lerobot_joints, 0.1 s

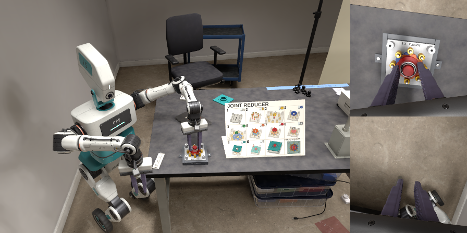R joints 127 21 -122 60 128 -94 74, 555 -195 120, 0 0 -100, -69 -73 0, 25. L joints 118 31 -107 74 113 -94 6, 535 204 67, 0 0 -100, -56 -83 0, 40. Torso joints 210. Base. Camera 1173 -584 990, -57 59 -57, 74 67 -6
{"right_j1.pos": 127.3, "right_j2.pos": 20.8, "right_j3.pos": -122.0, "right_j4.pos": 60.4, "right_j5.pos": 127.8, "right_j6.pos": -94.2, "right_j7.pos": 74.4, "right_grip.pos": 19, "left_j1.pos": 117.6, "left_j2.pos": 31.0, "left_j3.pos": -107.5, "left_j4.pos": 74.3, "left_j5.pos": 113.3, "left_j6.pos": -94.2, "left_j7.pos": 6.5, "left_grip.pos": 31, "t1.pos": 210.1, "forward.pos": 0.0, "left.pos": 0.0, "turn_left.pos": 0.0}

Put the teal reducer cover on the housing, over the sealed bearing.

{"right_j1.pos": 127.3, "right_j2.pos": 20.8, "right_j3.pos": -122.0, "right_j4.pos": 60.3, "right_j5.pos": 127.8, "right_j6.pos": -94.2, "right_j7.pos": 74.4, "right_grip.pos": 19, "left_j1.pos": 118.5, "left_j2.pos": 31.0, "left_j3.pos": -106.8, "left_j4.pos": 73.3, "left_j5.pos": 113.7, "left_j6.pos": -95.8, "left_j7.pos": 6.4, "left_grip.pos": 31, "t1.pos": 210.2, "forward.pos": -0.3, "left.pos": 0.0, "turn_left.pos": 0.0}
